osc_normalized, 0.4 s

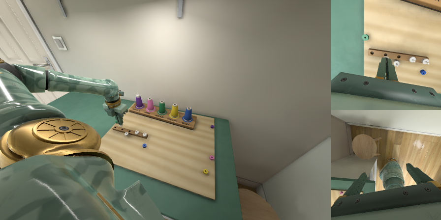R 388 -326 220, -1 0 -100, -65 -76 1, 110. L 258 575 87, 0 1 -100, 44 -90 -1, 4. Base. Head 48 39. Camera 139 64 546, 52 58 -63, 74 -67 0

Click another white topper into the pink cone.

[0.000, 0.000, 0.000, 0.000, 0.000, 0.000, -1.00, 0.295, 0.041, 0.432, -0.004, -0.006, 0.001, 1.00, 0.000, 0.000, 0.000, 0.000, 0.000]
